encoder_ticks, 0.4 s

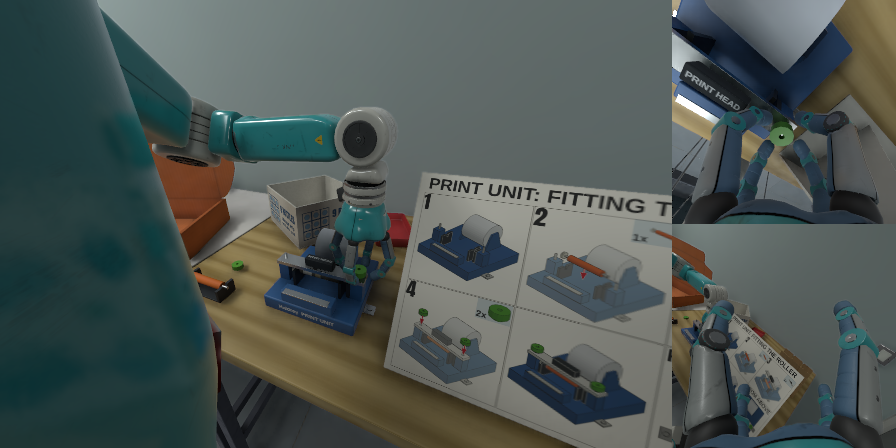R joints 25 45 0 126 -84 52 -89, 430 -166 422, 40 91 -7, 85 -40 -36, 126, tips 0 -73 123, 72 0 123, 0 72 123, -72 0 123. L joints 29 60 -43 124 -117 93 86, 343 298 88, 1 0 -100, 89 46 0, 37, tips 0 25 123, 26 0 123, 0 -25 123, -25 0 123. Torso joints 550. Base. Head 54 27. Camera 130 74 333, 52 72 -46, 81 -59 0
2332,2557,2053,3482,1096,2644,1033,126,0,-73,123,72,0,123,0,72,123,-72,0,123,2382,2732,1559,3453,717,3109,3025,37,0,25,123,26,0,123,0,-25,123,-25,0,123,550,0,0,2048,2664,2358

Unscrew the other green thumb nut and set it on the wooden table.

2333,2557,2053,3482,1096,2644,1033,126,0,-73,123,72,0,123,0,72,123,-72,0,123,2440,2777,1477,3457,744,3048,2479,30,0,21,123,20,0,123,0,-22,123,-21,0,123,550,0,0,2048,2662,2356
